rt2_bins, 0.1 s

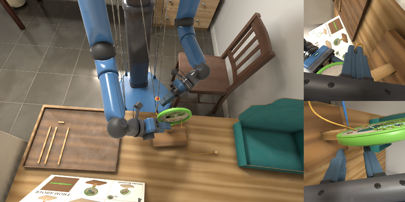R 580 6 167, -4 82 -57, 5 57 82, 36. L 457 26 162, 34 -82 -45, 4 50 -87, 3. Base. Camera 786 -133 857, -44 14 -89, 19 98 6

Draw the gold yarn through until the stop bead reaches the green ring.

0 128 128 128 128 128 128 157 128 128 128 128 128 128 254 128 128 128
